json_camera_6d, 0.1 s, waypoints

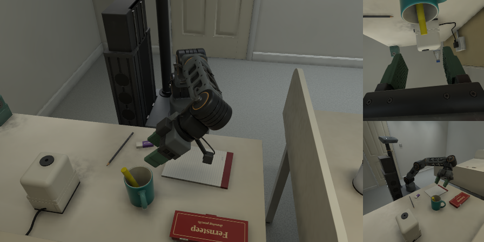R -68 74 725, -71 52 47, -2 65 -76, 60. Camera 722, -2 -76 -65
{"arm": {"position": [-0.068, 0.074, 0.725], "rotation": [0.700, 0.556, 0.448, -0.025, 0.646, -0.763], "gripper": 0.060}}

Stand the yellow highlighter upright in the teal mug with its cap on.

{"done": true}
